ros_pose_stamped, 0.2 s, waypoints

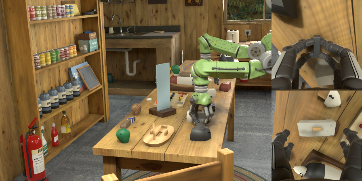R 418 -419 889, 0 0 -100, 99 14 0, 125, tips 18 -71 147, 18 70 147, -18 70 147, -18 -70 147. L 549 121 823, 0 0 -100, 74 -67 0, 9, tips 18 13 145, 18 -12 146, -18 -12 146, -18 13 146. Base. Camera 858 1731 1375, -1 -97 -23, -100 2 -4
right_pose: {position: {x: 0.4180, y: -0.4187, z: 0.8886}, orientation: {x: 0.656, y: 0.754, z: -0.002, w: 0.000}}
right_gripper: {position: 0.1246}
right_thumb: {thumb_x: 0.0184, thumb_y: -0.0709, thumb_z: 0.1470}
right_index: {index_x: 0.0184, index_y: 0.0697, index_z: 0.1470}
right_middle: {middle_x: -0.0184, middle_y: 0.0697, middle_z: 0.1470}
right_ring: {ring_x: -0.0184, ring_y: -0.0703, ring_z: 0.1470}
left_pose: {position: {x: 0.5487, y: 0.1211, z: 0.8226}, orientation: {x: -0.914, y: -0.406, z: 0.000, w: 0.001}}
left_gripper: {position: 0.0087}
left_thumb: {thumb_x: 0.0184, thumb_y: 0.0127, thumb_z: 0.1453}
left_index: {index_x: 0.0184, index_y: -0.0120, index_z: 0.1458}
left_middle: {middle_x: -0.0184, middle_y: -0.0122, middle_z: 0.1458}
left_ring: {ring_x: -0.0184, ring_y: 0.0126, ring_z: 0.1459}
base: {forward: 0.0000, left: 0.0000, turn_left: 0.000}

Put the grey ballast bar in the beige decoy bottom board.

right_pose: {position: {x: 0.4177, y: -0.4188, z: 0.8887}, orientation: {x: 0.656, y: 0.754, z: -0.001, w: 0.000}}
right_gripper: {position: 0.1248}
right_thumb: {thumb_x: 0.0184, thumb_y: -0.0708, thumb_z: 0.1470}
right_index: {index_x: 0.0184, index_y: 0.0701, index_z: 0.1469}
right_middle: {middle_x: -0.0184, middle_y: 0.0701, middle_z: 0.1469}
right_ring: {ring_x: -0.0184, ring_y: -0.0700, ring_z: 0.1469}
left_pose: {position: {x: 0.5489, y: 0.1209, z: 0.8239}, orientation: {x: -0.914, y: -0.406, z: 0.000, w: 0.001}}
left_gripper: {position: 0.0000}
left_thumb: {thumb_x: 0.0184, thumb_y: -0.0233, thumb_z: 0.1203}
left_index: {index_x: 0.0184, index_y: 0.0374, index_z: 0.1023}
left_middle: {middle_x: -0.0184, middle_y: 0.0374, middle_z: 0.1024}
left_ring: {ring_x: -0.0184, ring_y: -0.0376, ring_z: 0.1028}
